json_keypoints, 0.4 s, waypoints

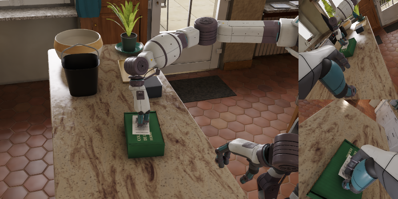R 817 -192 91, -3 -21 -98, 15 97 -21, 18, tips 22 33 154, 30 71 152, 6 72 152. L 638 285 198, 6 -15 -99, -37 92 -16, 60, tips 21 -18 153, 30 -98 155, 6 -98 154. Base. Camera 1143 888 938, -26 -80 -55, -96 29 3
{"right": {"points": [820.7, -166.8, 208.8, 813.8, -209.8, 95.4, 819.3, -173.4, 87.5], "thumb": [21.6, 33.4, 153.8], "index": [29.6, 70.5, 152.0], "middle": [5.9, 72.5, 152.2]}, "left": {"points": [630.7, 302.7, 316.2, 623.6, 321.4, 191.3, 652.9, 248.1, 204.3], "thumb": [21.4, -17.7, 153.3], "index": [30.1, -98.2, 154.6], "middle": [6.0, -98.0, 154.5]}, "base": [0.0, 0.0, 0.000]}

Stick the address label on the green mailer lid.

{"right": {"points": [821.8, -166.4, 207.0, 813.8, -212.9, 94.9, 819.5, -174.9, 85.7], "thumb": [21.8, 38.0, 152.7], "index": [29.6, 80.7, 154.4], "middle": [6.0, 79.7, 154.8]}, "left": {"points": [632.6, 303.2, 316.9, 625.7, 321.9, 192.0, 654.9, 248.4, 205.1], "thumb": [21.4, -18.0, 153.3], "index": [30.1, -98.5, 154.6], "middle": [6.0, -97.9, 154.4]}, "base": [0.0, 0.1, 0.001]}
